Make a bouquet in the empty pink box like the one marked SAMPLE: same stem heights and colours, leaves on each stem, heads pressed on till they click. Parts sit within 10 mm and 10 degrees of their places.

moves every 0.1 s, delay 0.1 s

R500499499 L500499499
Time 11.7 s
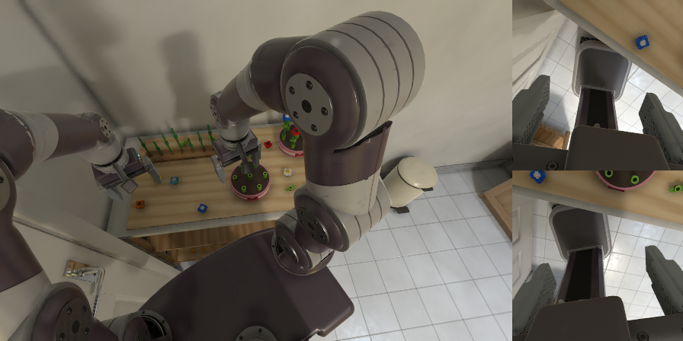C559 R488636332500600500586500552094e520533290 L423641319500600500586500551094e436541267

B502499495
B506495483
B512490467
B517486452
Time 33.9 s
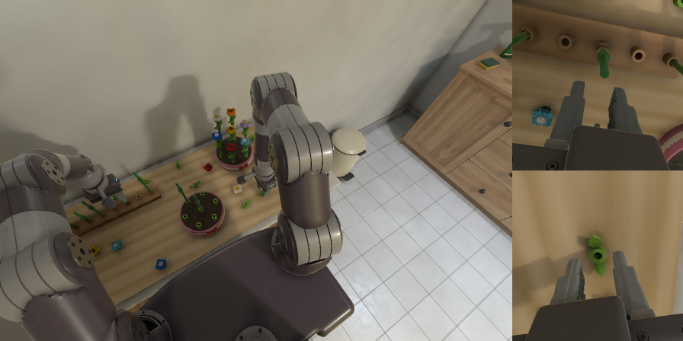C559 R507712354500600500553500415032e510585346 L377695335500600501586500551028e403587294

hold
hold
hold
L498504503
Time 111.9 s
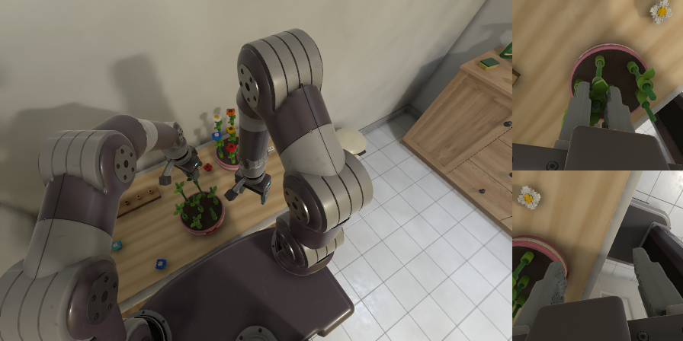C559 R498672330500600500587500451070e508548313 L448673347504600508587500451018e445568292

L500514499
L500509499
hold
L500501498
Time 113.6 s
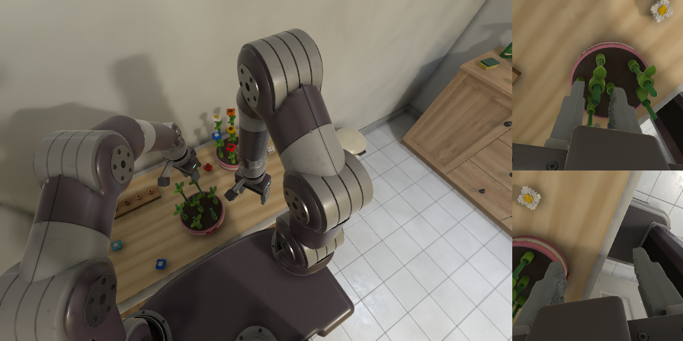C559 R498672329500600500587500451070e508548312 L447667345504600508587500451028e444562287

L476490468498500501500
L468499467497500501540
L462506471497500501540
L456510475497500501540
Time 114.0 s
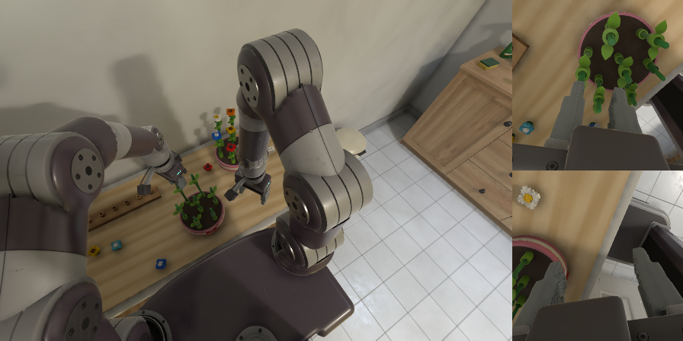C559 R498672330500600500587500451070e508548313 L436664333503600505587500451043e438557281

L452512480498500502512
R500499499 L452512484498500502500
L455512486498500502500
L459511488498500502500
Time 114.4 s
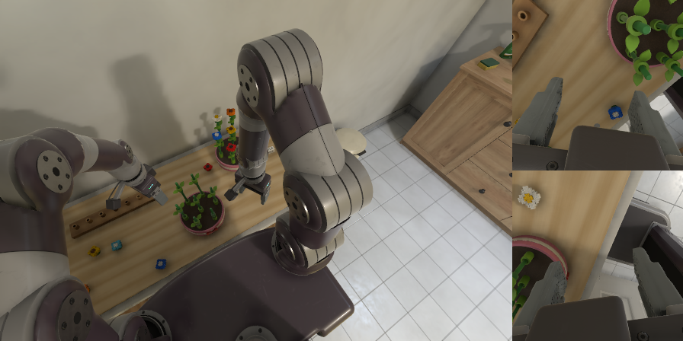C559 R498672330500600500587500451070e508548313 L416669326502600502587500451070e428560280

L470508491
L482505495499500501500
L491502497
hold
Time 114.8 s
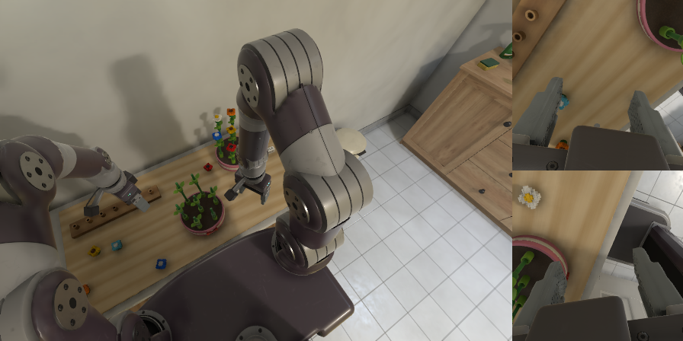C559 R498672330500600500587500451070e508548313 L405672323501600501587500451070e423562281

hold
hold
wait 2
L501499500
hold
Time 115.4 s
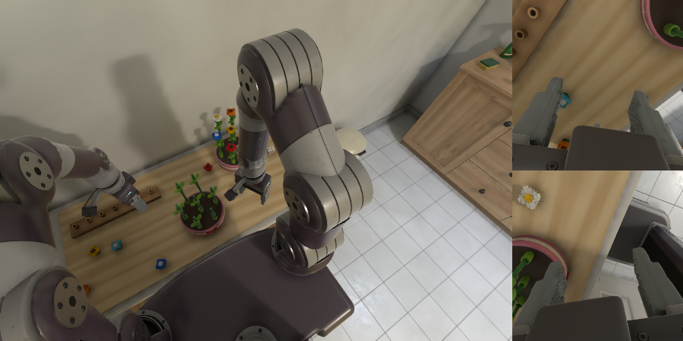C559 R498672330500600500587500451070e508548313 L405672323500600500587500451070e423562281

hold
hold
L497504489500495500483
L492508478500490500500
